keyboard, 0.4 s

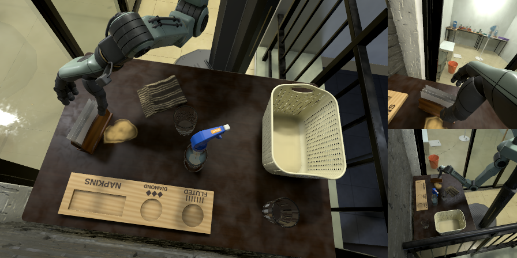R -270 540 274, -18 91 -36, -95 -7 31, 80, tips 19 6 149, 27 106 150, 5 106 150, -16 106 145. Base. Camera 1401, 6 93 36, 100 -6 0

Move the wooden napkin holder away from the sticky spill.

> a3 f21 s8 x1
